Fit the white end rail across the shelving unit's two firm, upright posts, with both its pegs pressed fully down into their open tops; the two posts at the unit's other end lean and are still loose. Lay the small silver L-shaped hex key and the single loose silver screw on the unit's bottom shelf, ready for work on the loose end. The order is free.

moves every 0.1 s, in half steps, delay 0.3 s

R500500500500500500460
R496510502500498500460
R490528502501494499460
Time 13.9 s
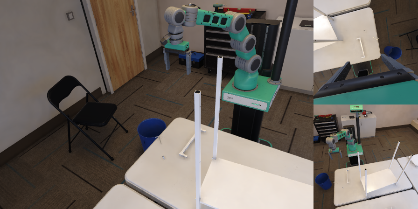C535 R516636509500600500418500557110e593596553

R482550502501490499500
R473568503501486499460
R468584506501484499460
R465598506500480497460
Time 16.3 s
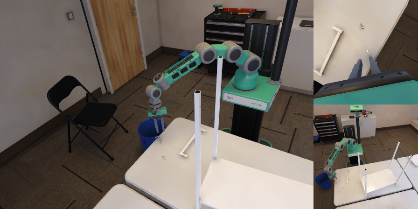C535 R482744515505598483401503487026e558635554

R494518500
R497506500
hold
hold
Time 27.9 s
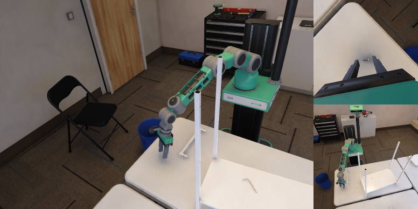C535 R484754477481598491459500591048e566645530

R500504500501506501500
R499512499500512500500
R499526499500514500500
R497536500500512500500
R499532499
R499520499
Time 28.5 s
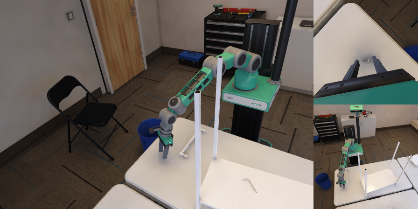C535 R484755477481598492462500593048e566646529

R500510500
hold
hold
R500500500500500500460
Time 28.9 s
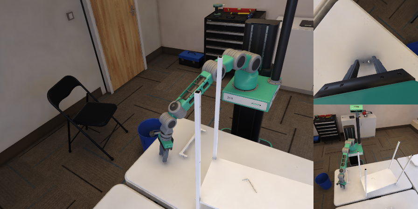C535 R484761477480598493467500594048e565651528

R500500500500500500460
R500500500500500500460
hold
R500500500500500500460
R501500499500500500467
hold
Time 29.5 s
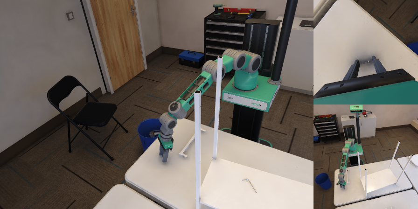C535 R484761477480598493467500594042e565651528

hold
Re494496497
hold
hold
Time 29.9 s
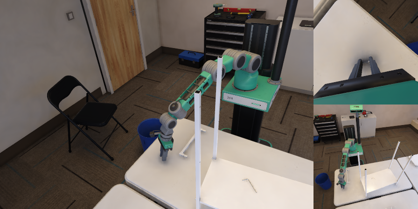C535 R484761477480598493467500594026e565651528

hold
hold
R500488500
R500476500
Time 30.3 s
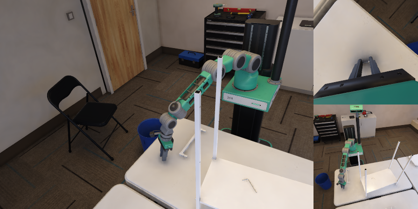C535 R484761477480598493467500594025e565651528

R500460500
R500456500
R500454500
R500458500
R500472500
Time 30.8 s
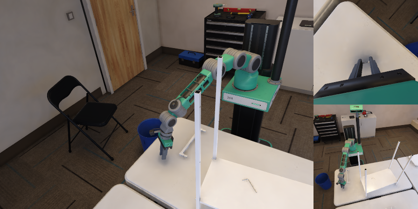C535 R484757477480598493467500594025e565647528

hold
hold
hold
R525492499500496500500
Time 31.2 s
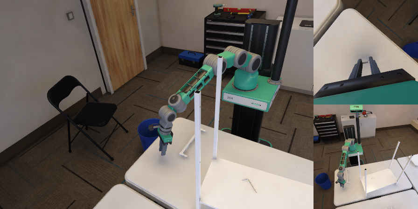C535 R484749477480598493467500594025e566642529

R552484499500490500500
R581476498497484500500
R595474498497482500500
R605472496497482500500
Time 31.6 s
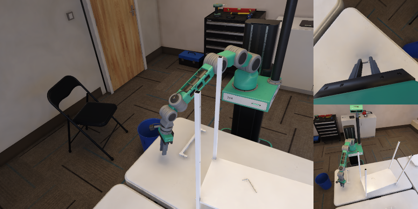C535 R487748477480598493465500594025e567641529

R609470494497480500500
R612470494494478500500
R610470493494480500500
R611470488494480500500
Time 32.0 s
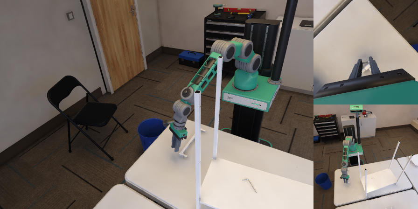C535 R506743476480597488454502589025e577625532

R613470484496480502500
R610470478496480502500
R608470471497480500500
R603470459497480500500
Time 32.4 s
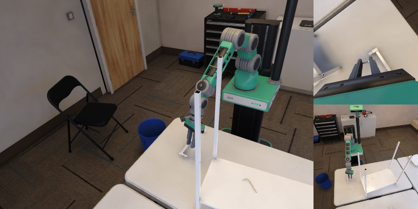C535 R528737475481596481442504581025e590611537

R598470449500482500500
R594472440501484501500
R588472434501484501500
R585472429501486501500
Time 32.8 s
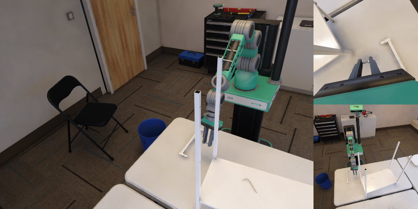C535 R549730468482595476431505572025e602603540

R580470424501486501500
R577474419503486500500
R573476415504484501500
R564476410504484501500
